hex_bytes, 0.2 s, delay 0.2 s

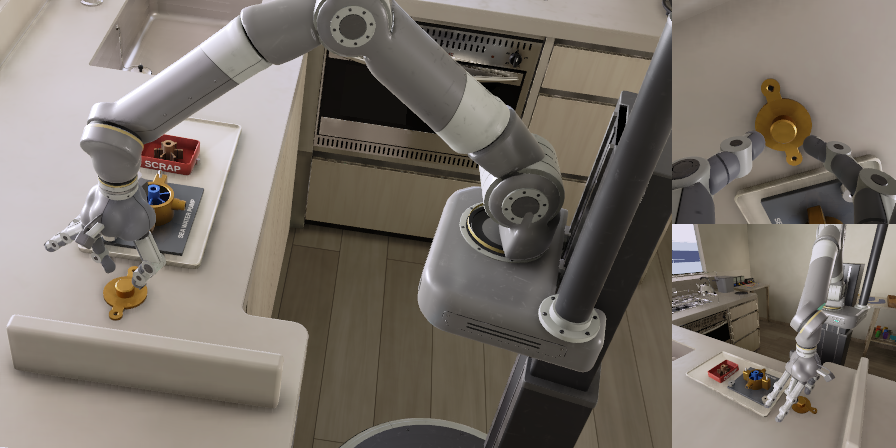R -233 1091 1084, 0 100 0, -89 0 46, 38, tips 0 -32 176, 30 125 157, 0 30 178, -30 124 157. Camera 1150, 7 66 75, 99 -11 0

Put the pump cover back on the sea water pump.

7FB803836800800800BED800800800800800800800800800800800800
